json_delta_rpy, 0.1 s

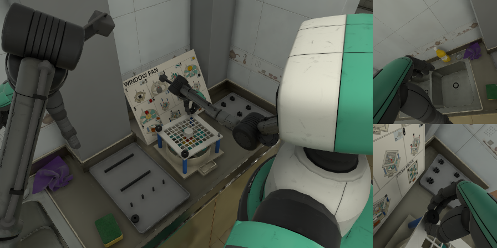R 500 -487 909, 3 0 -100, -23 -97 0, 20, tips 14 27 125, 24 63 125, 7 63 125, -10 41 57, -22 41 52. L 424 173 1387, 0 0 -100, -100 0 0, 96, tips 15 12 123, 21 -106 124, 4 -106 125, -13 -107 122, -28 -104 102. Base. Camera 59 356 1719, 35 -64 -69, -87 -49 1

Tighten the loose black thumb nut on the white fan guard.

{"right": {"rotation": {"roll": 0.0, "pitch": 0.0, "yaw": -0.5}, "grip": 0.22, "thumb": {"thumb_x": -0.4, "thumb_y": -3.7, "thumb_z": 0.6}, "index": {"index_x": 0.0, "index_y": 2.0, "index_z": 0.1}, "middle": {"middle_x": 0.0, "middle_y": 1.7, "middle_z": 0.1}}}
